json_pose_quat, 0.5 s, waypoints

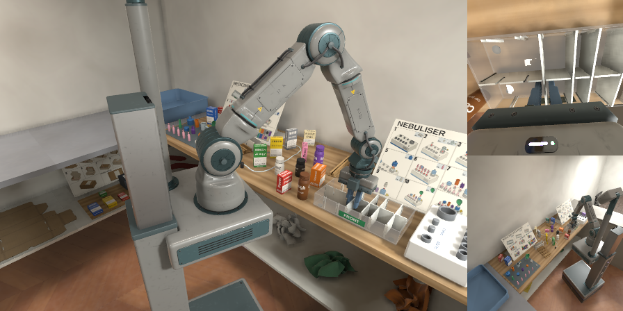R 507 -111 847, 0 0 -100, 33 -94 0, 14. Base. Camera -185 -644 1450, 37 81 -46, 91 -42 -2
{"arm": {"position": [0.507, -0.111, 0.847], "rotation": [0.001, -0.986, -0.169, 0.001], "gripper": 0.014}, "base": [0.000, 0.000, 0.000]}

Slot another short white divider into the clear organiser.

{"arm": {"position": [0.506, -0.107, 0.875], "rotation": [-0.003, -0.986, -0.168, -0.003]}}
